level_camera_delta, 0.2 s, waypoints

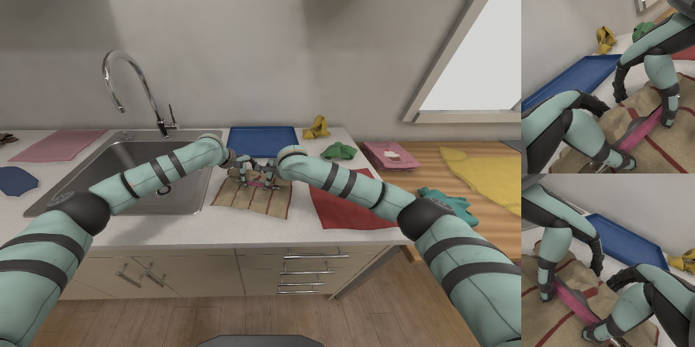R 18 435 434, -34 94 4, 9 -1 100, 67, tips 13 1 105, 18 82 105, 3 80 106. L -34 435 447, 32 94 -13, -41 1 -91, 69, tips 13 2 105, 18 -80 106, 3 -80 105. Base. Head 0 35. Camera 1361, 0 68 73, 100 0 0

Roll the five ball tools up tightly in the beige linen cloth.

R501501499501500500497t500500500i500497501m500497500 L499500499500500500493t500497500i500502500m500502500 B500500500
